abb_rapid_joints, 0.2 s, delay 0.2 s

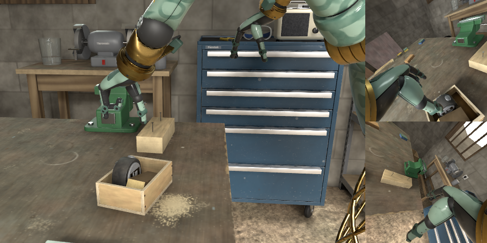R joints 139 3 60 98 99 60 -91, 412 21 250, 0 0 -100, 100 0 0, 81, tips 13 -10 103, 18 89 104, 3 90 105. L joints 165 46 -25 107 -81 -7 63, 406 391 164, 14 -23 -96, -86 -50 -1, 47, tips 13 1 104, 13 -80 106, 5 -37 62. Torso joints 629. Camera -151 709 352, 73 -61 -30, -64 -77 0
T_ROB_R: MoveAbsJ [139.3,3.3,60.1,98.0,99.5,59.8,-91.1], vmax, fine, tool0;
T_ROB_R: g_MoveTo 80.6;
T_ROB_R: Set_thumb [12.6,-10.3,103.3];
T_ROB_R: Set_index [17.8,89.0,104.3];
T_ROB_R: Set_middle [3.4,89.6,105.3];
T_ROB_L: MoveAbsJ [165.0,46.0,-24.9,107.2,-81.3,-6.5,62.6], vmax, fine, tool0;
T_ROB_L: g_MoveTo 46.8;
T_ROB_L: Set_thumb [12.9,1.1,104.5];
T_ROB_L: Set_index [13.1,-80.1,105.5];
T_ROB_L: Set_middle [5.4,-36.6,61.8];
Set_torso [629.4];

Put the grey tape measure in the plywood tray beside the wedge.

T_ROB_R: MoveAbsJ [139.4,3.5,60.1,98.1,99.5,59.9,-91.3], vmax, fine, tool0;
T_ROB_L: MoveAbsJ [167.8,48.7,-23.6,107.4,-83.5,-10.8,62.6], vmax, fine, tool0;
T_ROB_L: g_MoveTo 46.4;
T_ROB_L: Set_thumb [12.0,0.4,104.3];
T_ROB_L: Set_index [12.4,-81.0,105.2];
T_ROB_L: Set_middle [5.4,-36.9,61.5];
Set_torso [628.2];
